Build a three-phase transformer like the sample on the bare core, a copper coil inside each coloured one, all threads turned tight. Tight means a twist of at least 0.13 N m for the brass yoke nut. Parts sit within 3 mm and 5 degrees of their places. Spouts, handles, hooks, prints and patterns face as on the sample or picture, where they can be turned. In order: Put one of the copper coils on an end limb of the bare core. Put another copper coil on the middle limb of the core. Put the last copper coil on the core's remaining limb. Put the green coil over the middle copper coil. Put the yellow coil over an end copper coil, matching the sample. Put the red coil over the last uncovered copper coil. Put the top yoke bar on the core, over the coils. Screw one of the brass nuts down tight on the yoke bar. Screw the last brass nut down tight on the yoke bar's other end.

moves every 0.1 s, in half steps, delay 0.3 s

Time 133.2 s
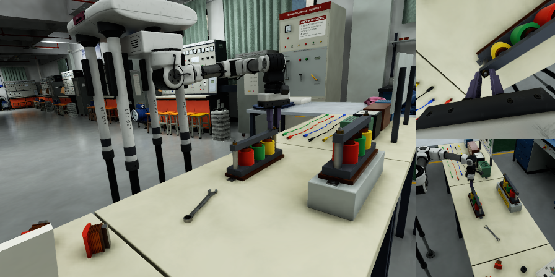C514 R559551467500600500408500461020e534492555

R497500497500390500500
R497500497500388500500
R499500499500386500500
R500500497500386500500
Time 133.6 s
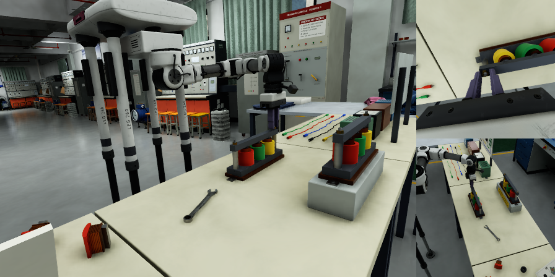C514 R558551467500600500438500421020e534491555

R501500496500386500500
R501500496500388500500
R501500496499388499500
R503500497499386499500
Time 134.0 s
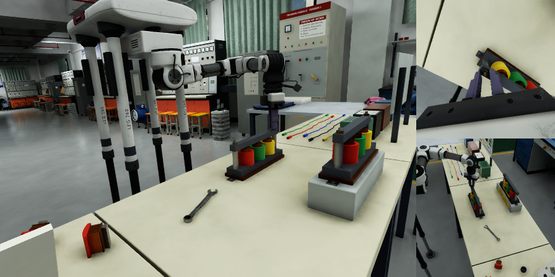C514 R558551466500600500524500403020e534489554

R503500500500386500500
R503500500500388500500
R504500498500388500500
R503500500500386500500e500496500
